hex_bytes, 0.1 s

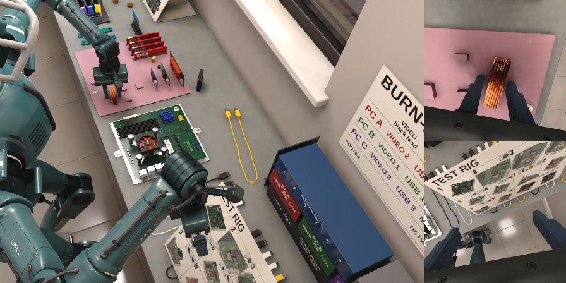R 54 807 382, 17 98 4, 22 0 -98, 110. L -233 1156 1037, 0 100 0, -97 0 -25, 34. Base. Camera 1170, 9 80 59, 99 -11 0

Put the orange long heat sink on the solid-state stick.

800800800800800800000800800800800800800FEF800800800
